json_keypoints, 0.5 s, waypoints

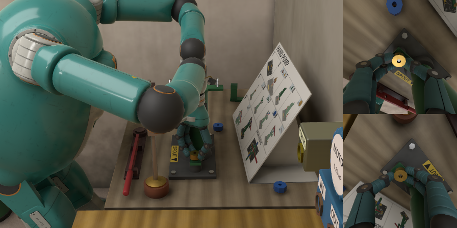R 406 -103 67, 1 0 -100, -76 65 -1, 22, tips 0 -20 145, 12 19 146, -12 18 146. L 401 65 65, 0 1 -100, 64 -77 0, 20, tips 0 19 145, 12 -21 146, -12 -15 146. Base. Camera 437 -1281 757, -7 90 -44, 100 6 -4
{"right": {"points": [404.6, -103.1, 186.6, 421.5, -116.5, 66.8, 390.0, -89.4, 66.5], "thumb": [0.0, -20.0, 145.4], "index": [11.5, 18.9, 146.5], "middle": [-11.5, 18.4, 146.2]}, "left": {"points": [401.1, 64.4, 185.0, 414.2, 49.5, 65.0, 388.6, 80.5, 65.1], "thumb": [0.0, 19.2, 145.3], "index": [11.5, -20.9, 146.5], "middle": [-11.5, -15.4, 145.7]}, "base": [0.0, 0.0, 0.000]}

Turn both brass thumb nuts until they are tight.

{"right": {"points": [404.3, -103.4, 187.1, 429.0, -116.5, 67.3, 382.0, -89.4, 67.0], "thumb": [0.0, -25.5, 145.5], "index": [11.5, 24.7, 146.6], "middle": [-11.5, 25.2, 146.3]}, "left": {"points": [403.5, 66.9, 186.0, 424.9, 51.0, 65.9, 383.0, 85.5, 66.1], "thumb": [0.0, 26.4, 145.4], "index": [11.5, -25.0, 146.5], "middle": [-11.5, -26.2, 146.6]}, "base": [-0.1, 0.0, 0.000]}
